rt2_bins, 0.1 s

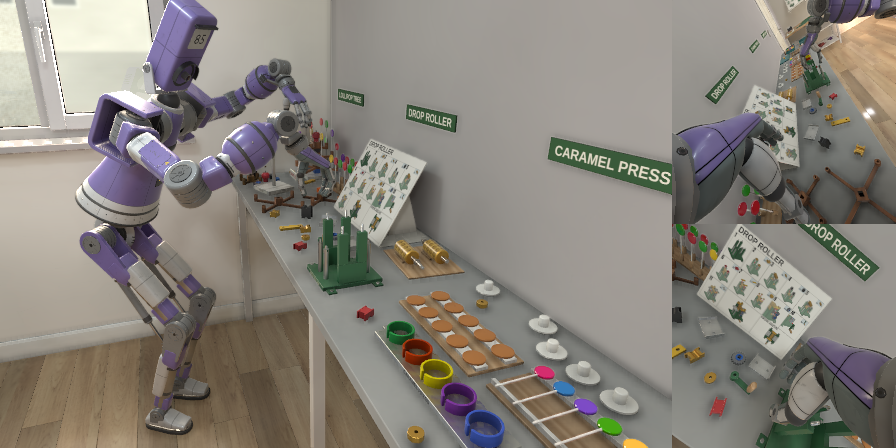R 591 -158 203, -6 -4 -100, 84 54 -7, 40, tips 15 20 124, 21 74 125, 4 74 125, -12 75 122. L 420 346 320, 0 0 -100, -76 64 0, 96, tips 15 12 123, 21 -106 124, 4 -106 125, -13 -107 122. Base. Camera 847 -1450 592, -14 93 -35, 99 15 1

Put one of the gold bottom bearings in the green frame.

0 125 139 122 128 128 103 150 128 128 128 128 128 128 128 128 128 128 128 128 128 128 128 128 128 128 0 128 128 128 128 128 128 128 128 128 128 128 128 128 128 128
